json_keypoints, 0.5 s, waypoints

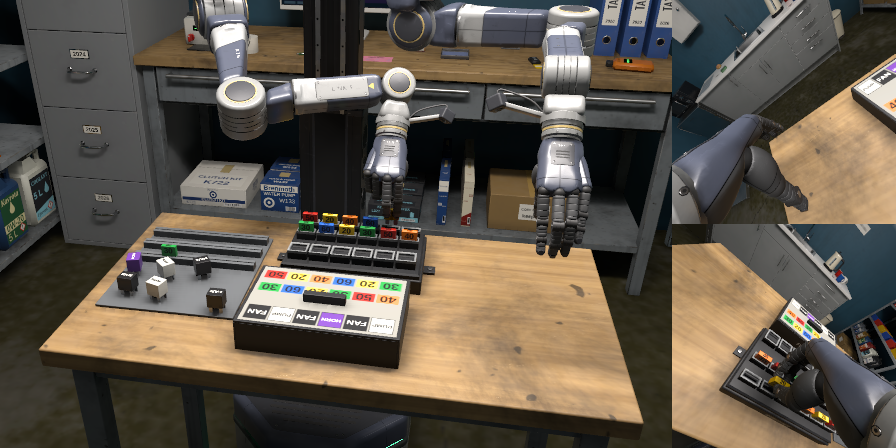R 337 204 977, 3 -1 -100, 100 1 3, 4, tips 15 36 124, 24 55 125, 6 54 125, -10 42 56, -22 42 51. L 548 455 1071, 0 -1 -100, -100 -1 0, 96, tips 15 12 123, 21 -106 124, 4 -106 125, -13 -107 122, -28 -104 102. Base. Camera 1526 317 1566, -87 -16 -46, -19 98 0
{"right": {"points": [333.0, 204.8, 1097.4, 325.2, 203.6, 977.1, 348.7, 203.8, 977.9], "thumb": [15.2, 35.9, 123.8], "index": [24.1, 54.5, 125.0], "middle": [5.8, 54.4, 125.0], "ring": [-9.9, 42.4, 55.8], "little": [-22.1, 42.1, 50.7]}, "left": {"points": [548.5, 456.0, 1191.1, 490.0, 454.2, 1071.3, 606.0, 455.9, 1070.9], "thumb": [15.1, 12.0, 123.1], "index": [21.1, -105.7, 124.2], "middle": [4.0, -106.2, 125.3], "ring": [-12.5, -106.9, 121.5], "little": [-28.1, -104.4, 102.2]}, "base": [0.0, 0.0, 0.000]}

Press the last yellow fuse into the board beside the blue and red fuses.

{"right": {"points": [332.8, 204.3, 1092.1, 326.8, 203.3, 971.8, 346.8, 203.5, 972.5], "thumb": [18.1, 56.9, 115.8], "index": [21.2, 43.8, 120.9], "middle": [5.2, 44.2, 119.9], "ring": [-10.1, 41.9, 56.5], "little": [-21.6, 42.2, 51.3]}, "left": {"points": [548.4, 456.1, 1190.9, 489.9, 454.5, 1071.1, 605.9, 456.1, 1070.6]}}
